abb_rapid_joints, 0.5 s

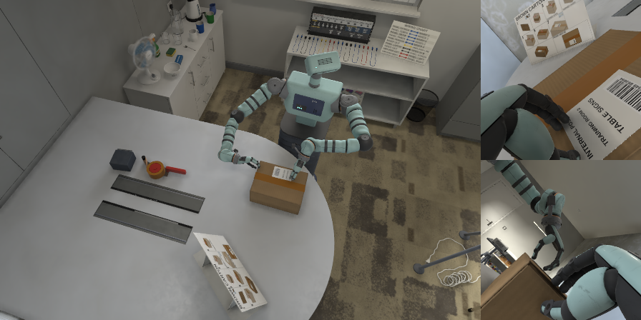R joints 53 45 -46 54 -54 94 56, 518 -168 1169, -3 76 -65, -3 65 76, 20, tips 13 25 105, 17 57 106, 3 59 105. L joints 86 48 -81 109 72 -79 120, 503 47 1189, 8 -22 -97, -100 -6 -7, 32, tips 8 -17 103, 18 -62 106, 4 -62 105. Torso joints 434. Base. Camera 1522 173 2758, -52 -23 -82, -39 92 -2
T_ROB_R: MoveAbsJ [52.6,44.9,-46.2,54.3,-54.2,94.3,55.8], vmax, fine, tool0;
T_ROB_R: g_MoveTo 20.4;
T_ROB_R: Set_thumb [12.6,24.8,104.8];
T_ROB_R: Set_index [17.3,57.0,105.8];
T_ROB_R: Set_middle [3.1,58.6,104.8];
T_ROB_L: MoveAbsJ [85.5,48.2,-81.2,109.0,72.0,-79.0,120.1], vmax, fine, tool0;
T_ROB_L: g_MoveTo 31.9;
T_ROB_L: Set_thumb [7.7,-17.2,103.4];
T_ROB_L: Set_index [17.8,-61.5,105.7];
T_ROB_L: Set_middle [3.6,-62.0,105.2];
Set_torso [434.4];
Set_base [0.0,0.0,0.0];

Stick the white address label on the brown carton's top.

T_ROB_R: MoveAbsJ [52.7,42.5,-47.2,54.2,-54.9,91.5,57.1], vmax, fine, tool0;
T_ROB_R: g_MoveTo 6.1;
T_ROB_R: Set_thumb [12.8,24.2,104.8];
T_ROB_R: Set_index [18.0,50.1,105.1];
T_ROB_R: Set_middle [3.6,49.9,105.3];
T_ROB_L: MoveAbsJ [86.5,43.2,-81.3,105.1,72.5,-80.3,121.2], vmax, fine, tool0;
T_ROB_L: g_MoveTo 33.8;
T_ROB_L: Set_thumb [12.6,-15.7,104.7];
T_ROB_L: Set_index [17.8,-60.6,105.1];
T_ROB_L: Set_middle [2.8,-62.0,105.0];
Set_torso [433.4];
Set_base [-0.1,0.1,0.0];
